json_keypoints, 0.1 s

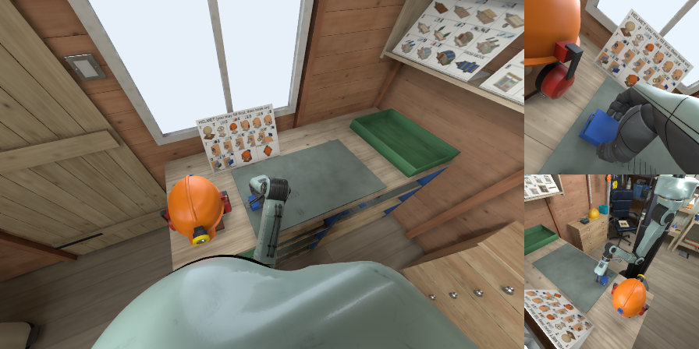R 438 -274 82, -1 0 -100, 97 -25 -1, 59, tips 20 15 149, 31 93 150, 8 93 150, -14 51 68. Base. Head -36 52. Camera 91 -44 781, 50 -36 -78, -59 -81 0
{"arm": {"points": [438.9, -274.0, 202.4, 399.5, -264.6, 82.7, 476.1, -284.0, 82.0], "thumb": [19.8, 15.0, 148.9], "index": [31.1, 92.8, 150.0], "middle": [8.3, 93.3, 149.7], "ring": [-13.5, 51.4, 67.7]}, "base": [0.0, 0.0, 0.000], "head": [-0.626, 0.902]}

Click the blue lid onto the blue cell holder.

{"arm": {"points": [448.9, -268.7, 194.2, 412.5, -263.2, 75.6, 475.0, -278.2, 73.1], "thumb": [20.2, 23.2, 148.6], "index": [30.8, 89.1, 149.6], "middle": [8.2, 89.8, 149.2], "ring": [-13.5, 50.6, 68.3]}, "base": [-0.2, 0.0, 0.000], "head": [-0.623, 0.902]}
